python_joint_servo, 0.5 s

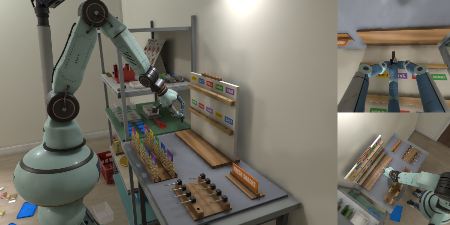R joints -6 15 127 -118 10 65, 524 15 231, 61 -9 -79, 47 84 27, 11, tips 0 -16 146, 13 8 147, 8 -5 130. Torso joints 312. Base. Camera 20 -1072 636, 35 88 -31, 92 -38 -4
arm.servo_j([-0.098, 0.268, 2.219, -2.064, 0.175, 1.136])
arm.gripper.move(0.011)
arm.move_thumb(0.000, -0.016, 0.146)
arm.move_index(0.013, 0.008, 0.147)
arm.move_middle(0.008, -0.005, 0.130)
torso.move(0.312)
base.move(0.000, 0.000, 0.000)

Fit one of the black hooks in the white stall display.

arm.servo_j([-0.254, 0.337, 2.247, -2.594, 0.448, 1.787])
arm.gripper.move(0.000)
arm.move_thumb(0.000, -0.010, 0.144)
arm.move_index(0.007, 0.000, 0.143)
